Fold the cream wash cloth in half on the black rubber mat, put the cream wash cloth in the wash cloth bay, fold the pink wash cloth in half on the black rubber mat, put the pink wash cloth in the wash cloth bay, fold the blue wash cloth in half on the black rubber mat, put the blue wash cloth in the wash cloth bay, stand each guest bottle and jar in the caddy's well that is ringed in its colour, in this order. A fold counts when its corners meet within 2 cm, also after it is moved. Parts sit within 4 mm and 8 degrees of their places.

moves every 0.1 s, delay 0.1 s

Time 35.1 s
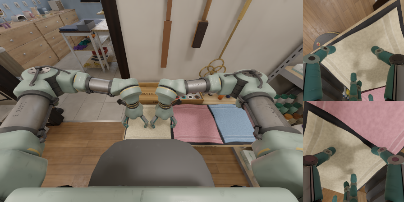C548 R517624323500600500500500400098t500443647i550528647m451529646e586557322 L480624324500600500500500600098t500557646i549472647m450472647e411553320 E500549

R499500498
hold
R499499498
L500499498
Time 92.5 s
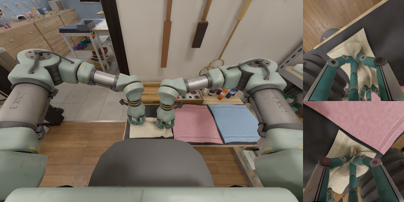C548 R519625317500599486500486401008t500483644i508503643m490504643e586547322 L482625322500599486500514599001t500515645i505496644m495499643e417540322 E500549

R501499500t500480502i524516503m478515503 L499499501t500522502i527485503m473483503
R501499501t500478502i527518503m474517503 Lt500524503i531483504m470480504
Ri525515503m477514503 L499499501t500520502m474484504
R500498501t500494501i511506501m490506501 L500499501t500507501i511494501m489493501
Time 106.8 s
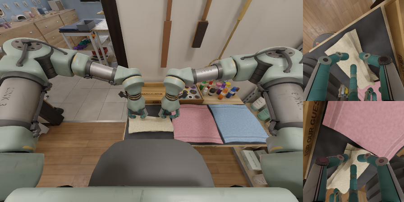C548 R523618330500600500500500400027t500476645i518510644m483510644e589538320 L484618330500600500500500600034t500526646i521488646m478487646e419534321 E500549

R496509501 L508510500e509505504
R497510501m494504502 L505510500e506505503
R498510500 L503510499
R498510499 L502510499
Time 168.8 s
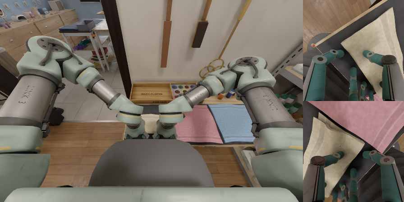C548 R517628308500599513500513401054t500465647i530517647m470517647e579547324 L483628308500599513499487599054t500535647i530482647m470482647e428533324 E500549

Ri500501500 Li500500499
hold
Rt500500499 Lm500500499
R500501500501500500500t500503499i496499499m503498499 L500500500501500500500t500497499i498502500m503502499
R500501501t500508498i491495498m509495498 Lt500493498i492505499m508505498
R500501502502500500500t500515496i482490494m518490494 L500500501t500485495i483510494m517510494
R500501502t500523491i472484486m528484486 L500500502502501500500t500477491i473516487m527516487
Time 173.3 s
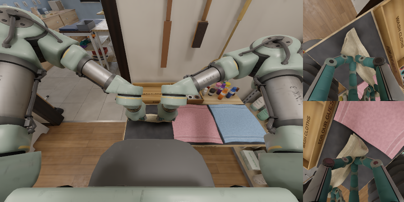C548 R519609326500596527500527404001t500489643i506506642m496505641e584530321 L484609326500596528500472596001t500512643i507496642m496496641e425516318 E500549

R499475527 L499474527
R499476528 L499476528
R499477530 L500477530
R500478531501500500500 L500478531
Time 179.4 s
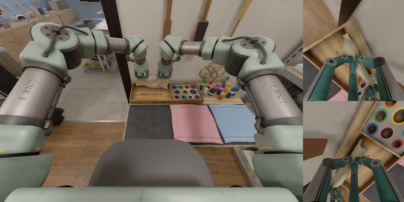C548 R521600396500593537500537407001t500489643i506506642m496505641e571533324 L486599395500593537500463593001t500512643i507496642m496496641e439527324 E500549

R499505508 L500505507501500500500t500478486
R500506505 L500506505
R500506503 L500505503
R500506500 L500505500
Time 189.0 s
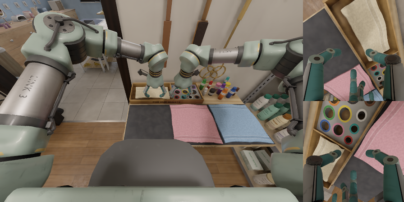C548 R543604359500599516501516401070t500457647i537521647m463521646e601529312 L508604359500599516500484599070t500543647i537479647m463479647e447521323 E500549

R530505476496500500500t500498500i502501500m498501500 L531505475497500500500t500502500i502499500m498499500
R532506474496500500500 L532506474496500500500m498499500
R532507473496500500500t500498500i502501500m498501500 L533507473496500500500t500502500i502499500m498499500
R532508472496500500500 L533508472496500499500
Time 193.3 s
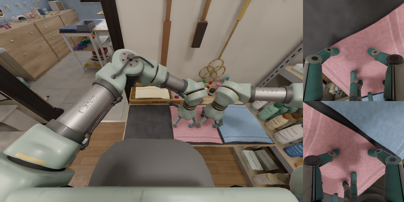C548 R579629325500600500501500400079t500453647i541524646m459524646e631543286 L545629326500600500500500600079t500547647i541476647m459476646e481540320 E500549

Rt500522495i473484492m527484492 Lt500478495i473516492m527515492
R499501497t500531490i462478484m538478484 L499500497t500469490i463522483m536521484
R499500496t500525491i471483487m529483487 Lt500476493i473516489m527515489
R499499496t500513497i486492495m514492495 L499499496t500488497i488507496m512507496
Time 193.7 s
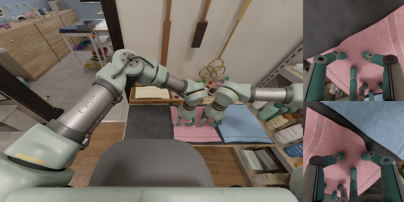C548 R579629325500600500500500400016t500479640i512507637m488507637e631543286 L545629325500600500500500600015t500521640i512494637m489493637e481541320 E500549

R499498496t500498503i503502504m497502504 Lt500503503i504497505m496498505
Rt500488507i513509509m487509509 L499498497t500512507i513491509m486492509
R499498497t500479507i523514510m477514510 L499498497t500520507i523486510m477486510
R499499497t500491504i515509508m485509508 Lt500508504i515491507m486491507
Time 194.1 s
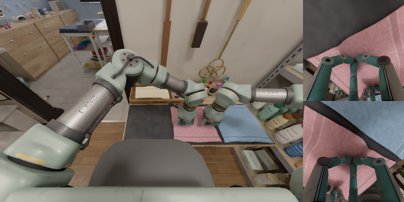C548 R579629324500600500500500400018t500479643i513508641m487507641e631543285 L545629324500600500500500600019t500522643i514492641m486492641e481540320 E500549

R499499497t500491502i512507504m488507504 L499499497t500508502i512493504m489493504
R499500497t500470504i490494497m509495497 Lt500529503i490506497m510506497
R499500497t500478504i476486488m524487489 L499500497t500508500i463521485m537521485
R500500497t500497500i463479476m536480477 L499500497t500492495i455526479m545525479
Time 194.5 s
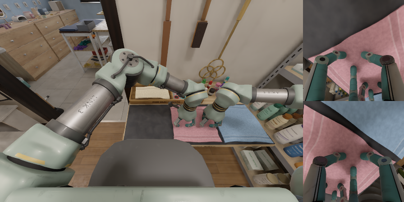C548 R579629323500600500500500400038t500466647i521511644m480511644e632543285 L545629324500600500500500600041t500538647i521488645m479489645e481540320 E500549

R500501500t500508496i469483479m531483479 L499500498t500480492i461522477m539522477
R500501500t500520491i472485486m528485485 Lt500499501i509491506m490491506
Rt500510500i521515512m479515511 Lt500500504i520480505m480479505
R499499496t500506502i522518510m480519509 Lm480479504
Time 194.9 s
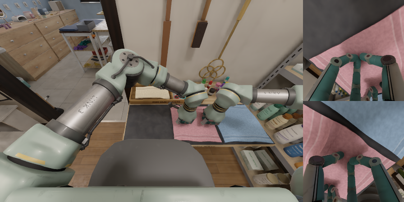C548 R579629323500600500500500400013t500473642i505493639m495494639e632543285 L545629323500600500500500600012t500528644i507503643m493503644e481540320 E500549

Rt500498505m481519506 Li518485502m481484502
Ri512512503m487512503 L499500498i512490501m487489501
Rt500499502i507509502m492508502 Li509492500m490492500
R499499499500500500500t500498501i505508501m493507501 L499499499i506495501
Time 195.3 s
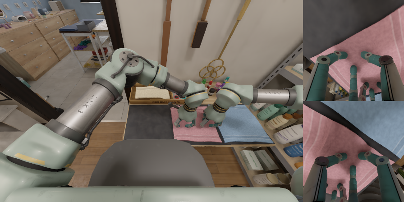C548 R579629323500600501500501400035t500474647i523511646m478512646e632543285 L545629323500600500500500600043t500529647i525485646m474484646e481540320 E500549

Rt500497501i506507501m494506501 Lm496497501
Rt500496500i505506501 Lm498499501
Rt500495500i504505501 L499499499i501499501m500500501
Li500500501m502502501
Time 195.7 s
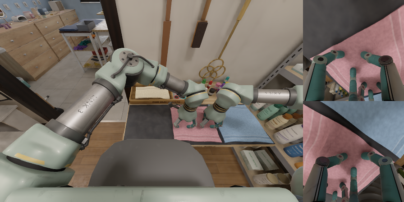C548 R579628323500600501500501400043t500473647i527517646m474516646e632543284 L545628323500600500500500600049t500529647i528483646m470481646e481540320 E500549

Rt500496501i502501501 Lm503502501
R499499499t500495501i503502501m495503502 L499499499t500502500i501500501m501502501
R499496499t500495501i503501501 L499496499m501502500
R499494499t500494501i504502501m494503502 L499493499t500504499i502500500
R499492499t500495500i504501501m495502501 L499492499m501502499
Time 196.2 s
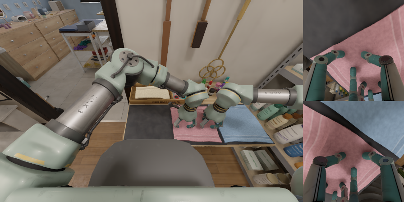C548 R579628323500600500500500400049t500468647i528518647m472517647e632543284 L545628323500600500500500600049t500530647i528483647m471483648e481539320 E500549

R499492499i504501500m494502500 L499492499t500504500i502499500m499500499
R500493500499500500500t500500499i501499499m499500499 L498493499t500502500i500500499
R500494500499500499500t500498499i502500499m499500499 L498495499500499501500t500505501i503498500m496497500
R501496501498500498500 L497496500499499502500t500504500m497498500
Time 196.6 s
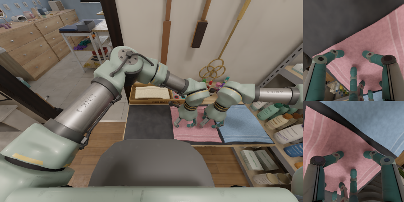C548 R579626322500600500500500400057t500464647i531518647m468519647e632542284 L545626323500600500500500600052t500534646i530483647m470483647e480538320 E500549

R502497501498500497500t500495500i504502500m497502500 L497497500498499503500t500505500i504498500m496497500
R503498501498500497500t500495500i504502500m496502500 L496497500498500503500t500505500i504497500m495497500
R504498502498500496500i504502500m496502500 L495497500498500503500
R503497502t500494500i506503500m494503500 L495498500498500503500t500507500i506496500m494496500
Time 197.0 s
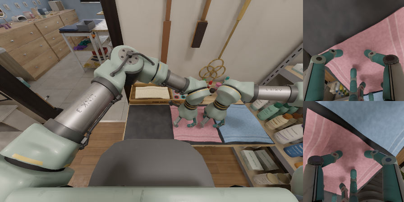C548 R580626323503600498500498400064t500459646i535520647m465520647e631541286 L544626323497600498499502600063t500540647i534480647m466480647e481538320 E500549

R503497502499500496500t500496500i504502500m496502500 L495498500498500503500t500504500i504498500m496498500
R502498501499500497500t500493500i507504500m493504500 L496498500499500503500t500508500i508496500m493496500
R502498500499500497500t500496500i504502500m496502500 L496498500499500503500t500504500i504498500m496498500
Rt500492500i507504500m493504500 Lt500508500i507496500m493496500
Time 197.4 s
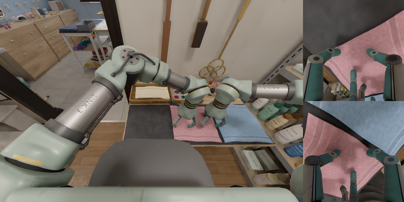C548 R581625324507600496500496400077t500453646i540523647m459523647e630540287 L543625323494600496499504600077t500547647i540477647m460477647e482538319 E500549

hold
Rt500496500 L498499499
hold
hold
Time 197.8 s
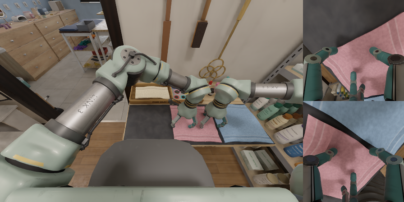C548 R582625324508600496500496400090t500447646i546526647m454526647e629540287 L542625324492600496499504600089t500553647i545474647m454474647e483538319 E500549

Rt500496500i503502500m497502500 Lt500503500i504498500m497498500
R500499499
Rt500497500 Lt500503500
hold
Rt500497500i504502500m497502500 Lt500504500i503498500m496498500
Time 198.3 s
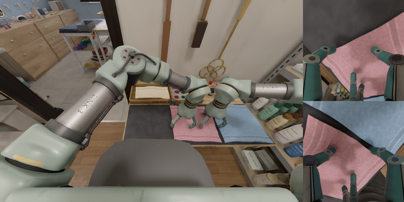C548 R582625324508600496500496400096t500444647i548528647m451528647e629540287 L542625324492600496499504600096t500556647i549472647m452472647e483538319 E500549

hold
Rt500497500i503502500
hold
Rt500496500i503502500m496502500 Lt500504500i503498500m497498500
L499499500
hold
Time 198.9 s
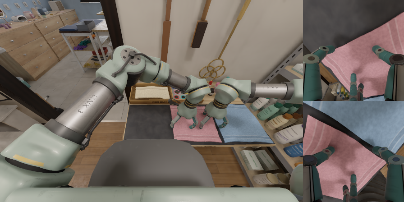C548 R582626324508600496500496400106t500439647i553530647m447530647e630540287 L542625324492600496499504600106t500561647i552470647m447470647e483538319 E500549

hold
Rt500497500i503502500m497502500 L498499499t500503500i504498500m496498500
hold
R500499499t500497500
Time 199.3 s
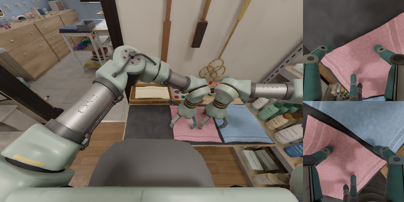C548 R582626324508600496500496400113t500435647i556532647m444532647e629540287 L542625324492600496499504600114t500565647i556468647m444467647e482538319 E500549

L499499499
Rt500496500i503502500m497502500 Lt500504500i503498500m497498500
Ri503502500
R499499499
L499499499
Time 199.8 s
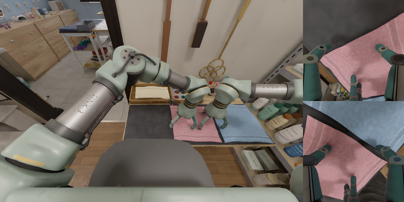C548 R582626324508600496500496400121t500431647i559534647m441534647e630540287 L542625324492600496499504600122t500569647i559466647m440465647e482538319 E500549

Rt500496500i503502500m497502500 Lt500503500i503498500m497498500
R499499499
Rt500496500 L499500499
Rt500497499m499500499
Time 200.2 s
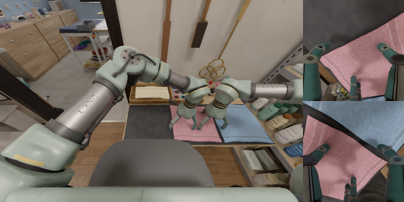C548 R582626324508600496500496400128t500427647i562536647m438536647e630540287 L542626324492600496499504600128t500572647i562464647m438464647e482538319 E500549

Rt500495499i503502499m497502499 Lt500503500i503499500m497499500
R499500499
Ri503501500
hold
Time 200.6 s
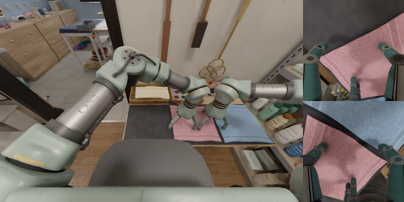C548 R582626324508600496500496400135t500423646i564538646m436538646e630540287 L542626324492600496499504600134t500575647i565463647m435463647e483538319 E500549

Rt500497500i503501500m497501500 L499499499t500503500i502498500m498498500
hold
R499499499i502501500 L499500499
Rt500501501i501501500
Rt500502501
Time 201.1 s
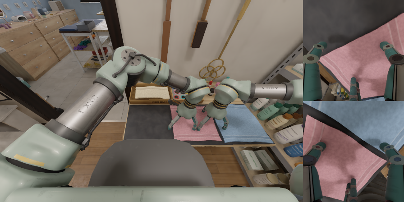C548 R582626324508600496500496400141t500420646i568539646m433539646e630540287 L542626324492600496499504600140t500578647i567461647m433461647e483538319 E500549

R499499499
hold
Rt500501500
Rt500501500
R500500499 L499500500
R500503500t500501500 L499502501
R500505500 L498504501
R499506500 L499505500
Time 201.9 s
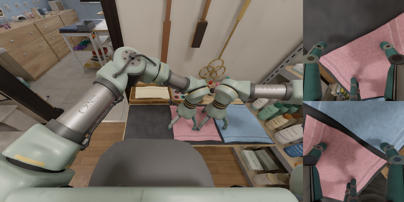C548 R582627324508600496500496400140t500422646i568539646m433539646e629541288 L542627324492600496499504600140t500578647i567461647m433461647e483539319 E500549

R499504499 L499505500
Rt500503501i499499500m501499500 Lt500499500
R499502498t500506502i494496502m506496502 L499501499t500494501i494504502m506504502
R499502498t500513503i484491504m516491504 L499501498t500484503i481511504m519512504
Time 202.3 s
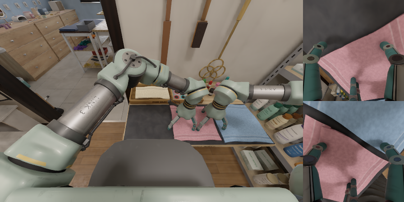C548 R582628324508600497500497400140t500421646i567539647m433539646e630541288 L542628325493600496499504600140t500578647i567461647m433460647e483540320 E500549

R499502497t500525504i471483504m530482504 Lt500472503i465520503m535521503
R500502496498500499500t500537503i458476499m546473500 L498501497t500464502i457525498m546528500
Rt500535500i463479495m545473497 Lt500468499i465520494m543526496
R502503497t500528497i474485492m540476493 L497503497499500502500t500474495i475515488m537522488
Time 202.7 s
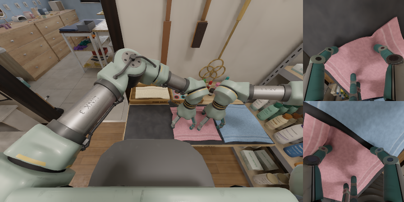C548 R582627324507600497500496400086t500444650i534519650m450529650e630541288 L543627324494600496499504600077t500552650i530482650m454474651e483540320 E500549

R502504497t500520494i489494492m528483490 L497503498t500489497i492505494m522513491
R501503496499500498500t500515494i498499495m512493492 L499502496t500505499i509495500m498498498
R500501494t500507497i505503500m498501499 Lt500515500i529483505m473484505
R499500494t500495501i514508504m487508504 L499500495t500521501i533481505m468481506
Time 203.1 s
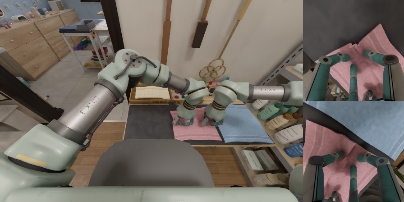C548 R582629323508600496500496400031t500467644i517510641m484509641e630542288 L542628324492600495499505600041t500539646i520488644m480488643e483540319 E500549

R499499496499500499500t500491503i517510505m483510506 L499500497499500501500t500502500i512493502m488493502
Rt500487502i518510503m481511504 L499500497t500499500i502499499m493496500
R500499499499500499500t500490502i511506502 Lt500503499i503498499m487493499
R500500498t500486502i508505501m484509502 L499501496t500510500i506496500m484491500
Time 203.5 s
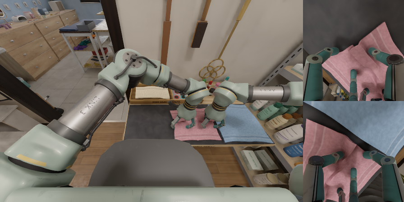C548 R582628323509599495500495400059t500462646i535520646m470517645e630541288 L542628324492600495499505600075t500548647i540477647m463478646e484540319 E500549

Rt500487501m484509501 Lt500510500i508495500m482490500
R499501497500500499500t500484501i505503500m483510501 L499500496500500501500t500507500i501499500m487493500
Rt500485500i505503500m483510500 Lt500507500i502499500m486492499
R499501498499500498500t500487500i503502500m484509501 L500501496499500502500t500504500i500501500m491495500
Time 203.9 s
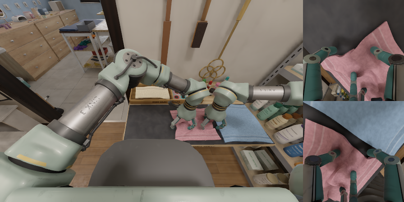C548 R583628322509599495500495400078t500452647i541524647m460523646e630541288 L542628323491599495499505600093t500555647i546473647m453473646e484540319 E500549

R499502498t500486499i504502500m482510500 Lt500497500i496503500m503501500
R498502497t500491499i501500499m486508500 L500501496t500488500i487507499m515508500
R498502496t500502500i495497499m502499500 Lt500477498i475514495m528515496
R498502496499500499500t500513500i485491498m514492499 L499501496499501502500t500466493i464520487m541523487
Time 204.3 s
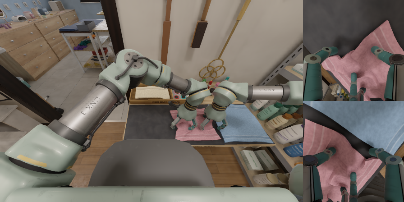C548 R583628322510599494500494400088t500443646i544525647m458524646e629541289 L543628322490599494498506600084t500553647i539477646m455474646e484540319 E500549

R498502496499500498500t500522498i476486495m524487495 Lt500470493i471517489m535520488
Rt500523497i478487494m526486494 Lt500481495i484509495m518510494
Rt500517498i487493497m517490496 Lt500494501i499501504m501501504
Rt500511499i496498500m506496500 Lt500500503i505497506m495497507
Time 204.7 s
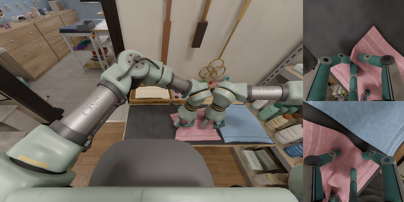C548 R582628321511599494500494400042t500461645i521512642m479512642e629541289 L542629321489599493499507600011t500520640i509495637m491495637e485540318 E500549

Rt500496502i516509505m483510505 Lt500502503i506497505m494496506
Rt500484502i524514505m475515505 Lt500501502i504498503m496498504
Rt500480502m477514503 Lt500499502i502499503m498499503
Rt500479501m480512501
